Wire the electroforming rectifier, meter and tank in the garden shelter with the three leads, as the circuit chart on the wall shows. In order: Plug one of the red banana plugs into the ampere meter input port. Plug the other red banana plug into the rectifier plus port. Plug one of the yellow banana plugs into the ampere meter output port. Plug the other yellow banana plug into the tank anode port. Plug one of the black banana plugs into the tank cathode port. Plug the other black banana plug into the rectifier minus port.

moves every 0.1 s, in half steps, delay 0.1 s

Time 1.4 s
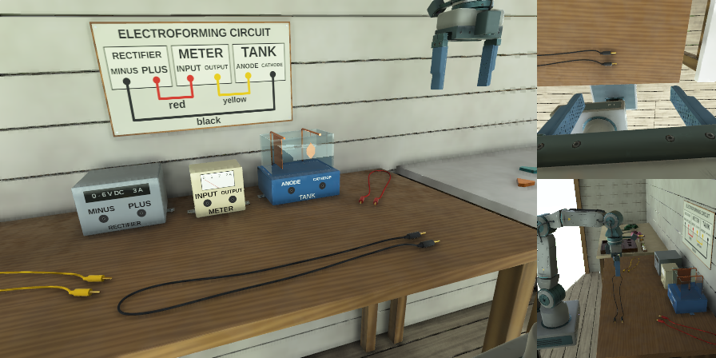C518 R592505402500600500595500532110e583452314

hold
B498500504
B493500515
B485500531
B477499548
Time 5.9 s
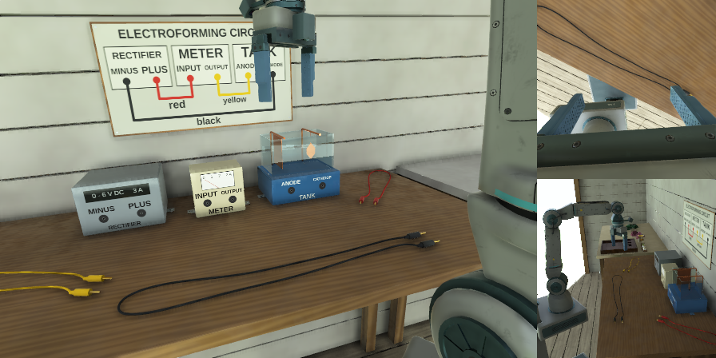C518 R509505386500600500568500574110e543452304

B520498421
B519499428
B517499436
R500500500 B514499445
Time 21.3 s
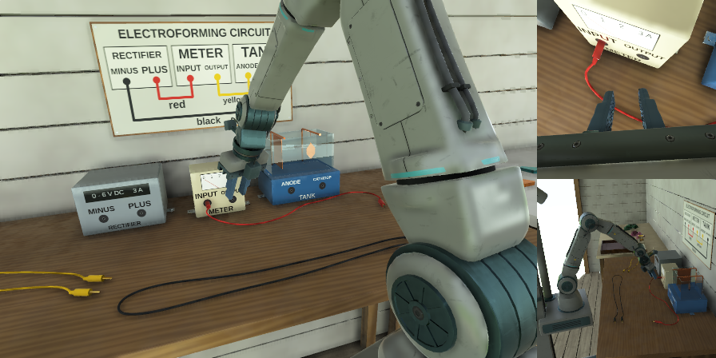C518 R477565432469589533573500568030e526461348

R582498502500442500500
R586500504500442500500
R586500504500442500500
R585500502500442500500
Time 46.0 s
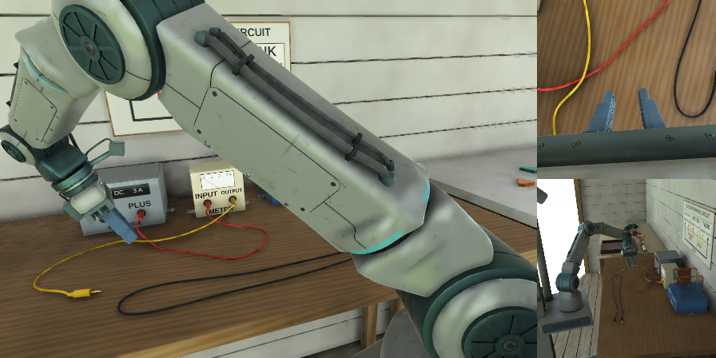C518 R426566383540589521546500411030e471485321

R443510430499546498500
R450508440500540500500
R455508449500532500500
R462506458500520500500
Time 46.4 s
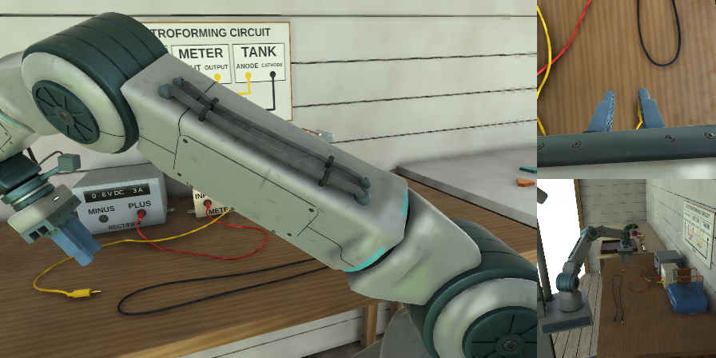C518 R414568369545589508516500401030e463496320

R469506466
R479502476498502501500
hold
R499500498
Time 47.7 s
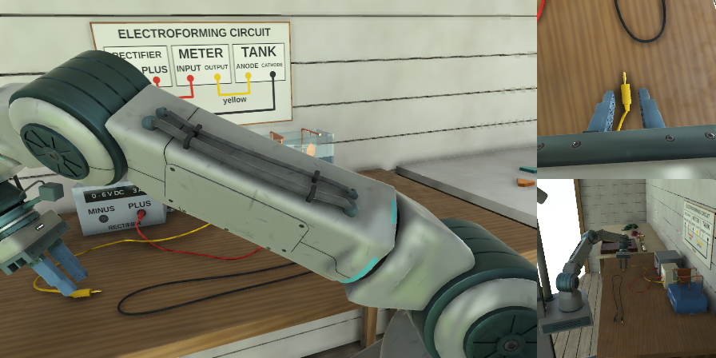C518 R410578364545589504510500401030e458504320

R504516502
R503510500
R500508500
R502506499
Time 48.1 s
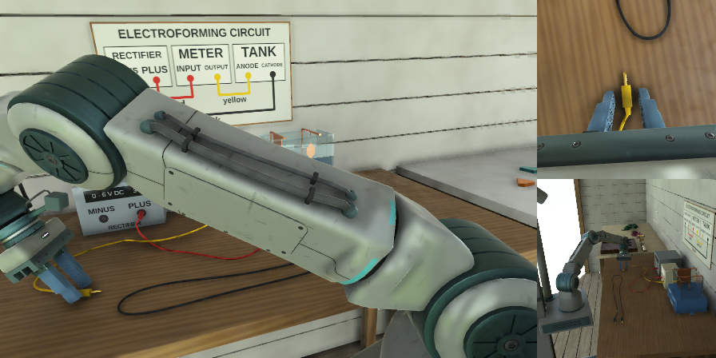C518 R411582364545589504510500401030e458504320

R503504500
R503502500
hold
R501502502500500500470
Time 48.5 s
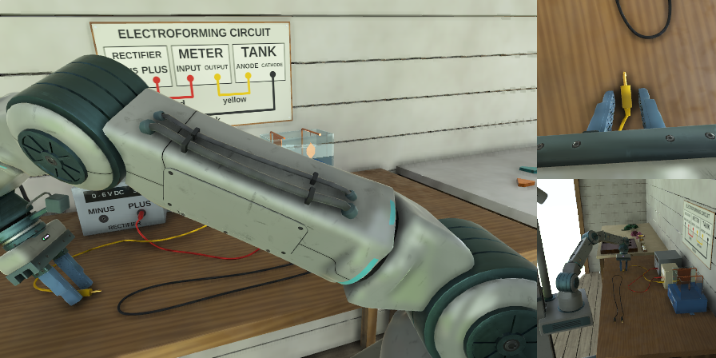C518 R411583364545589505510500401030e458504320

hold
R502502499
hold
hold
hold
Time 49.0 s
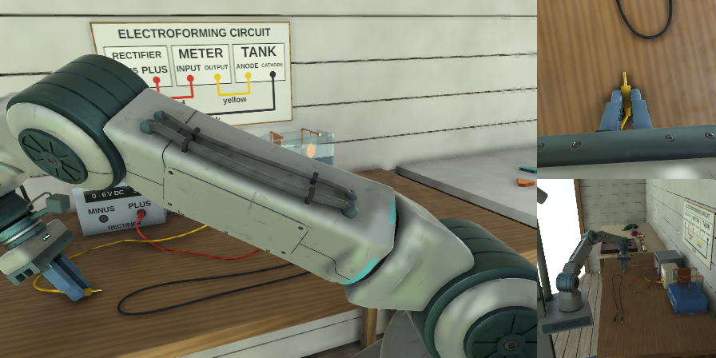C518 R411583364545589505510500401011e458504320

R508476504500498500500
R520448512500492500500
R543424530500478500500
R566422545500462500500
R585440560500454500500
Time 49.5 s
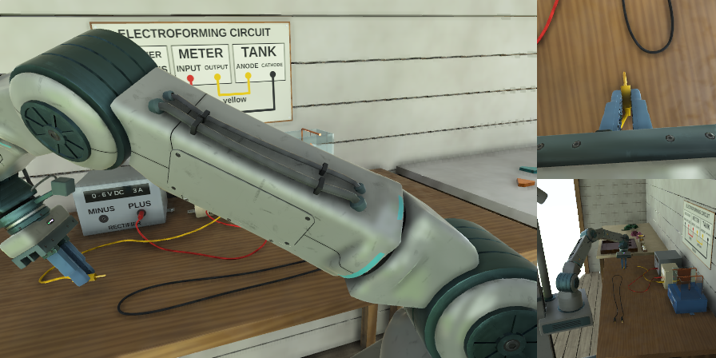C518 R414576366544589506514500401011e462497319

R598462568500452500500
R606484574500450500500
R607494576500450500500
R609498575500450500500
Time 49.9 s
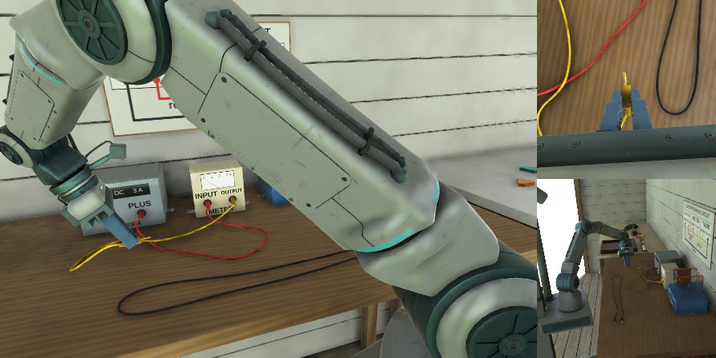C518 R434566380539589521548500412011e476480317

R608500573500450500500
R607500572498450501500
R605500573498452501500
R605498573498452501500
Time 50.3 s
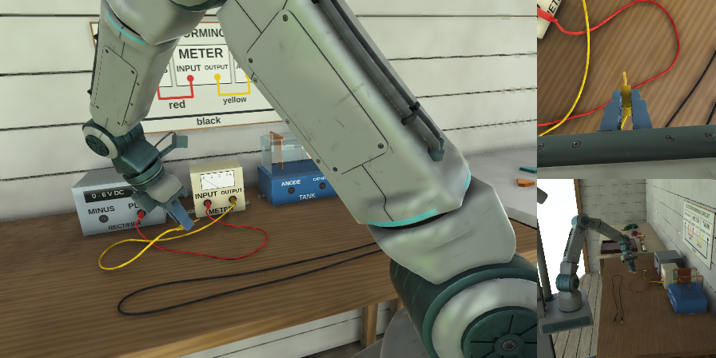C518 R456566395529590533576500435011e491468320

R605498573501452502500
R607498572501450502500
R605500570500450500500
R605500570500450500500
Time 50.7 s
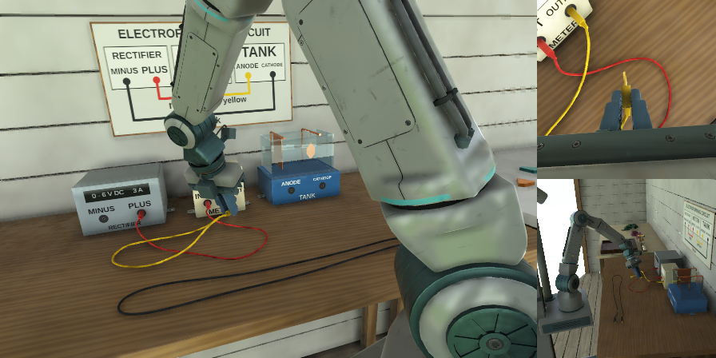C518 R477566409516590541593500464011e506461326

R603500570500452500500
R594500566498456501500
R585502560498458501500
R575508558500460500500
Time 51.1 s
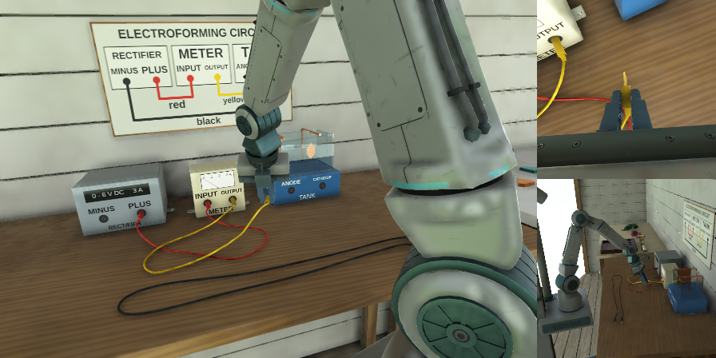C518 R497566423501590543600500496011e520458333

R570514560500462500500
R560522560499468498500
R550526557500478500500
R534528550
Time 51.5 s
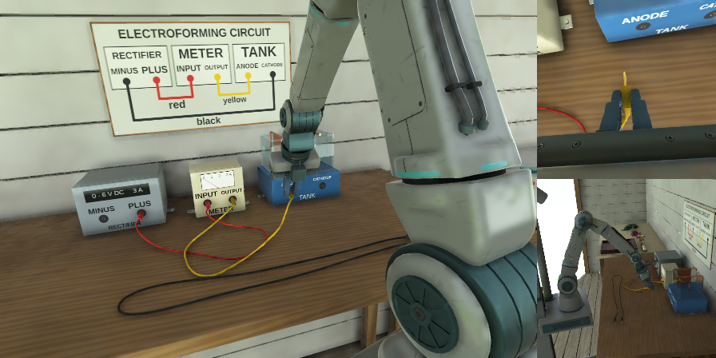C518 R511569435491591541598500521011e531459344

R520528538502496499500
R510522525
hold
R502502503
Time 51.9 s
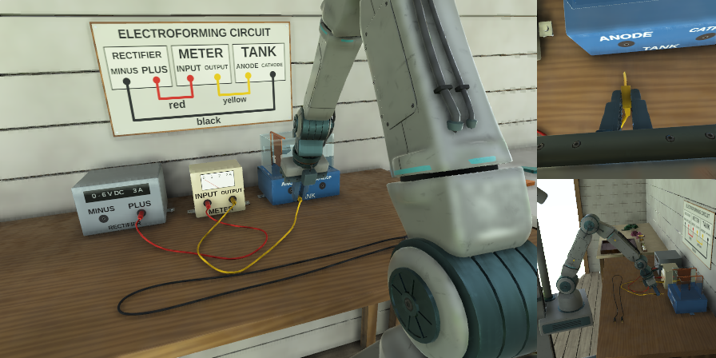C518 R516574443489591541596500527011e534463353

hold
hold
hold
hold
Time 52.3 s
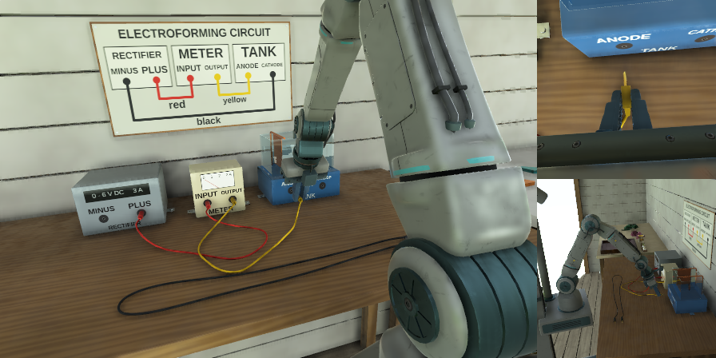C518 R517574443489590541596500526011e534463354

hold
R500500497
hold
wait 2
R498498514
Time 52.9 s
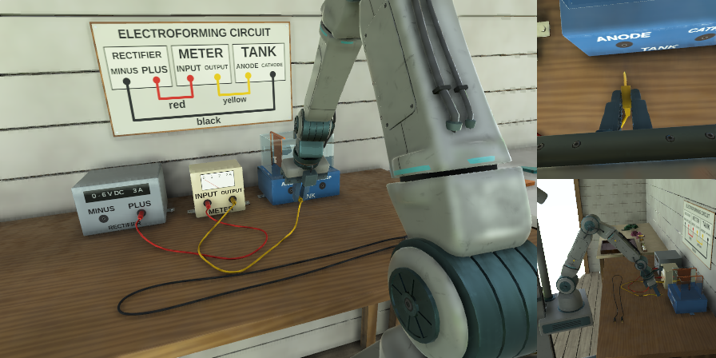C518 R517575443489590541596500526011e534463353

R497498528
R494500535
R493500533
R494498528
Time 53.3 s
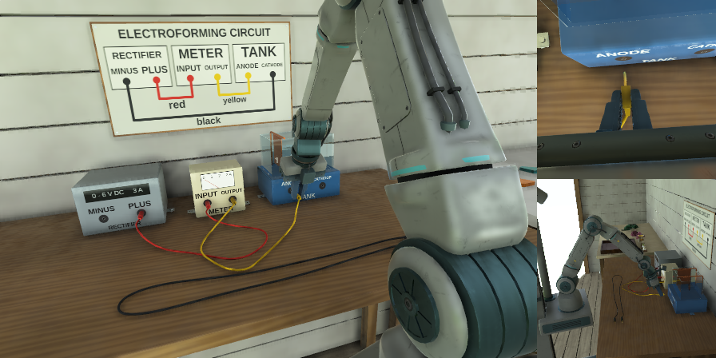C518 R516574448489591541596500526011e533465356

R494498522
R495500519
R495500519
R494500522
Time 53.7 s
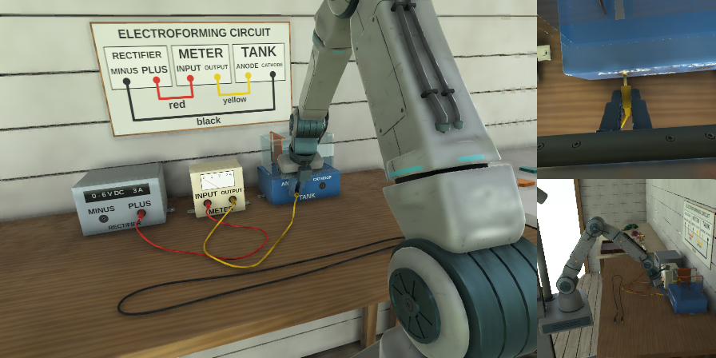C518 R515574452489590541596500526011e532466359

R494500525
R492500526
R492500526
R492500526
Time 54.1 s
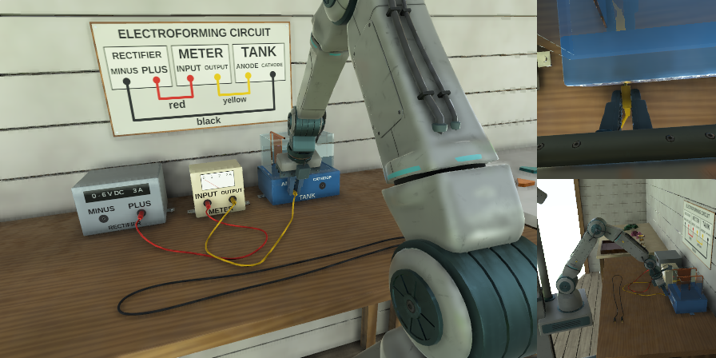C518 R514574455489591540596500526011e531468362

hold
R496500518504500502500
hold
hold
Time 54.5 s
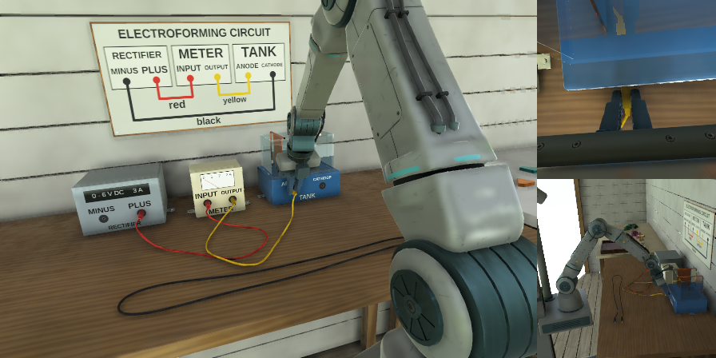C518 R514574456489591539596500526011e531469363

R498500507
R500500500
R500498497
R500498497
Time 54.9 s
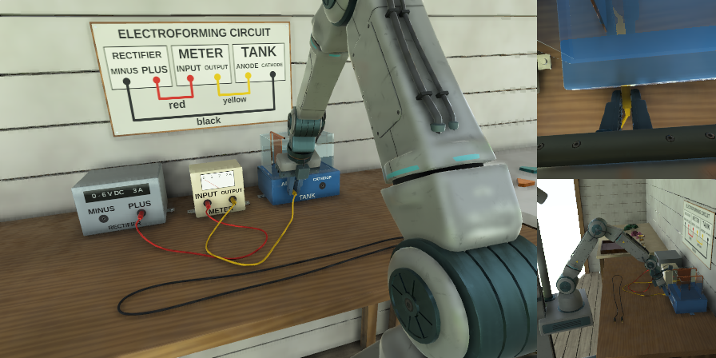C518 R514574456489591540596500526011e531468362

hold
hold
R500498497500500500519
hold
hold
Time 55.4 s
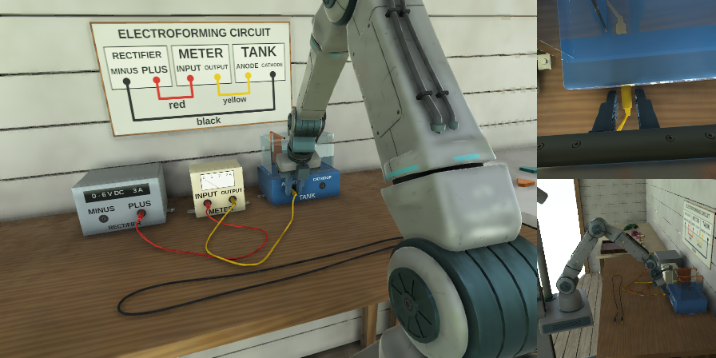C518 R514574455489591541596500526030e531468362

hold
R504488492
R512466476
R526454459501510502500
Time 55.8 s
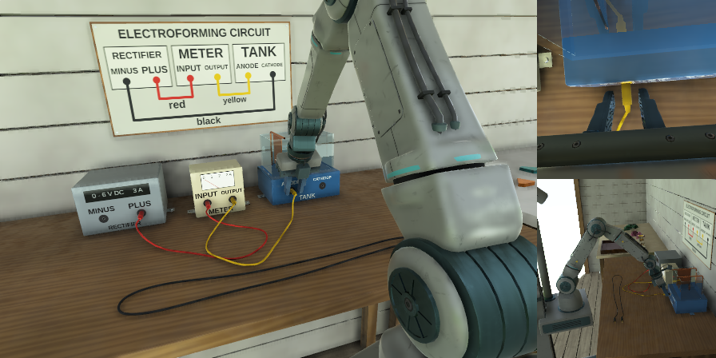C518 R514573454489591541596500526030e532468361

R541460448501530502500
R551474445500546500500
R557484443500554497500
R563490444502556499500
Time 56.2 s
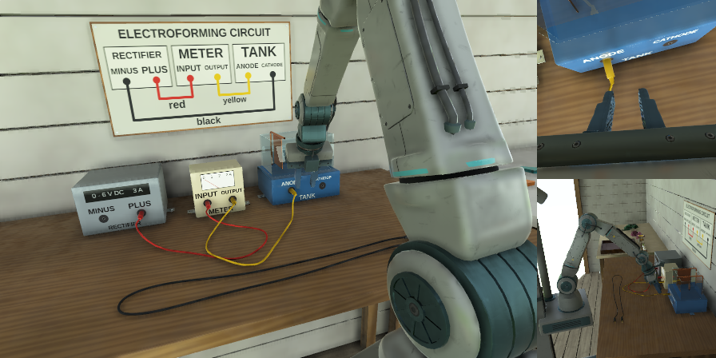C518 R523565444498590543600500505030e531461349

R564496442502556499500
R566500441500556500500
R566502441499556498500
R566502441499556498500
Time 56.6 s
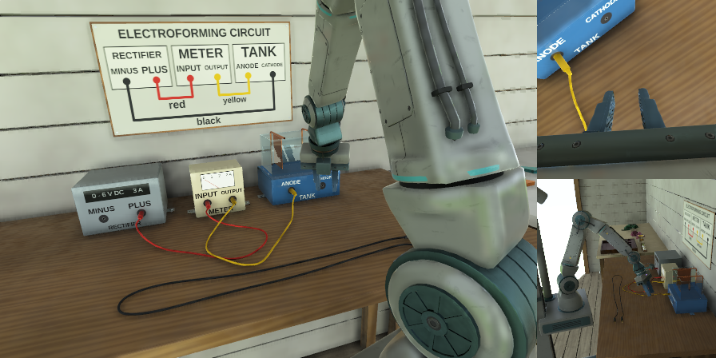C518 R535565432514590541594501467030e527458339

R564502442500556497500
R563504441502556499500
R564506440502556499500
R564508440499556498500e483500488
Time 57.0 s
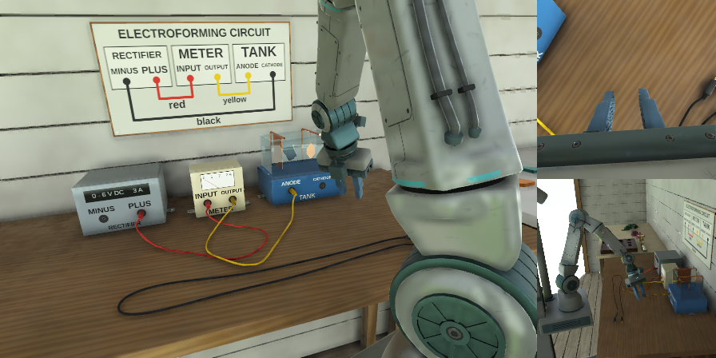C518 R548565420529590533575501433030e525457333

R562508439499556498500
R557508443500552497500
R552510447500548497500
R547508453499542498500
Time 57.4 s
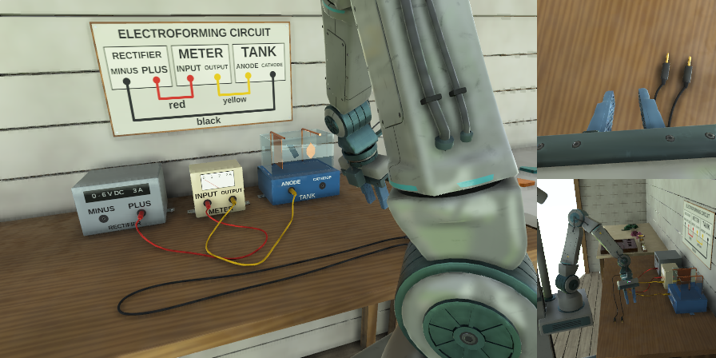C518 R561567408540589521545500411030e522457331

R539508462500536500500
R534506466500526500500
R529506469
R521506478
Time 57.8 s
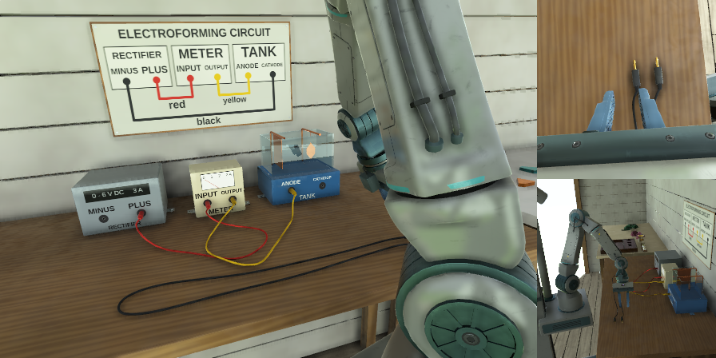C518 R568568400544589511524500403030e521457332

R511504489
hold
hold
hold
R511516501
